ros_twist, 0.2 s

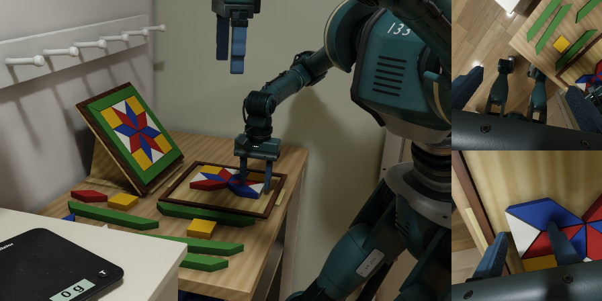R 260 -290 37, 0 1 -100, 88 -47 0, 52. L 415 38 415, 0 0 -100, 0 -100 0, 110. Base. Camera 597 877 567, -20 -92 -35, -98 20 4

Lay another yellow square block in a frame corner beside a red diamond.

right_twist: {linear: {x: 0.000, y: 0.000, z: 0.009}, angular: {x: 0.00, y: 0.00, z: 0.00}}
right_gripper: {position: 0.052}
left_twist: {linear: {x: 0.000, y: 0.000, z: 0.000}, angular: {x: 0.00, y: 0.00, z: 0.00}}
left_gripper: {position: 0.110}
cmd_vel: {linear: {x: 0.000, y: 0.000}, angular: {z: 0.00}}
